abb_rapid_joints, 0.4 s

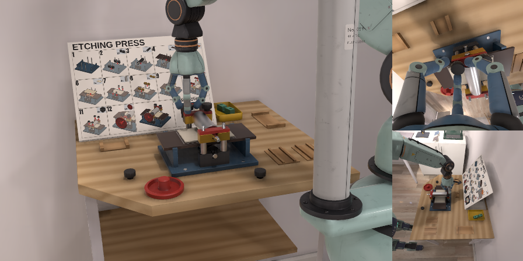R joints -27 38 85 -3 52 168, 501 262 124, 0 0 -100, -75 -66 0, 35, tips 0 -26 146, 21 12 146, -22 13 146. Torso joints 308. Base. Camera -558 561 482, 89 -27 -36, -30 -95 -2
MoveAbsJ [-27.4,37.6,85.2,-3.2,52.4,167.7], vmax, fine, tool0;
g_MoveTo 34.8;
Set_thumb [0.0,-26.4,146.4];
Set_index [21.2,11.6,145.6];
Set_middle [-22.4,12.7,146.2];
Set_torso [307.6];
Set_base [0.0,0.0,0.0];

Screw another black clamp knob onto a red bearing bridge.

MoveAbsJ [-27.4,37.2,85.4,-3.2,52.6,129.7], vmax, fine, tool0;
g_MoveTo 38.9;
Set_thumb [0.0,-27.2,146.4];
Set_index [24.3,13.6,146.6];
Set_middle [-23.5,13.5,146.3];
Set_base [-0.2,-0.1,0.0];
